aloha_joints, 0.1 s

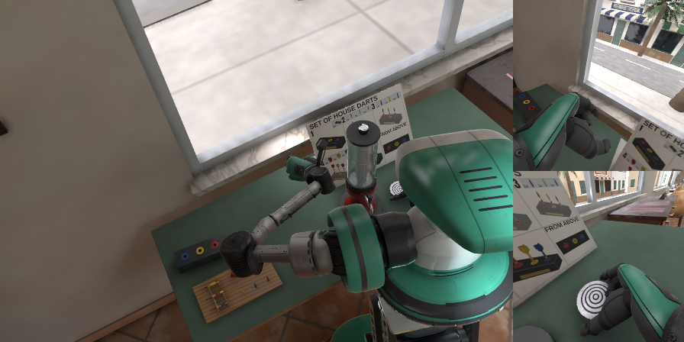R joints 5 13 -35 67 -47 -37 139, 492 -143 801, 54 39 -74, 59 -81 1, 64, tips 15 -7 124, 15 100 125, 6 43 75, -10 40 66, -22 39 59. L joints 39 62 -63 127 2 -79 149, 497 226 1125, 69 -33 -65, -43 -90 0, 31, tips 15 -15 124, 15 -78 125, 6 -44 74, -10 -40 66, -21 -39 59. Torso joints 460. Base. Camera -445 357 2325, 61 2 -79, -16 -97 -15
[0.675, 1.084, -1.092, 2.208, 0.033, -1.378, 2.603, 0.32, 0.015, -0.015, 0.124, 0.015, -0.078, 0.125, 0.006, -0.044, 0.074, -0.010, -0.040, 0.066, -0.021, -0.039, 0.059, 0.090, 0.220, -0.604, 1.175, -0.827, -0.640, 2.434, 0.67, 0.015, -0.007, 0.124, 0.015, 0.100, 0.125, 0.006, 0.043, 0.075, -0.010, 0.040, 0.066, -0.022, 0.039, 0.059, 0.460, 0.000, 0.000, 0.000]

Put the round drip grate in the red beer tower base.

[0.674, 1.085, -1.091, 2.208, 0.033, -1.378, 2.603, 0.32, 0.015, -0.015, 0.125, 0.015, -0.078, 0.126, 0.006, -0.044, 0.074, -0.010, -0.040, 0.065, -0.021, -0.039, 0.060, 0.091, 0.218, -0.605, 1.173, -0.828, -0.641, 2.434, 0.59, 0.015, -0.002, 0.124, 0.015, 0.098, 0.125, 0.006, 0.044, 0.075, -0.010, 0.040, 0.066, -0.021, 0.040, 0.059, 0.460, 0.000, 0.000, 0.000]
